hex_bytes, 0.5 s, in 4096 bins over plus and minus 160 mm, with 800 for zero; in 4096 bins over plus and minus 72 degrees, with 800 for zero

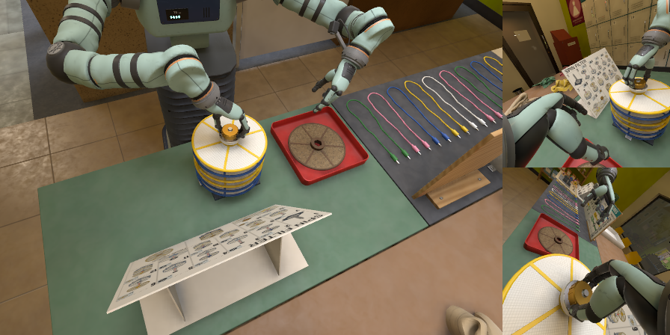R -6 565 466, 0 100 0, 98 0 -17, 36, tips 13 15 104, 18 64 105, 3 64 105. L 213 516 546, -50 87 4, 7 0 100, 42, tips 13 -2 104, 13 -77 106, 6 -36 62. Base. Camera 772, 7 84 53, 100 -9 0

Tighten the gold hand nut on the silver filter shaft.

8018037FF80A803B7DBDD8168807C78017987E37F97CC7FB8008008008008008007B0800800800800800800800800800800800800
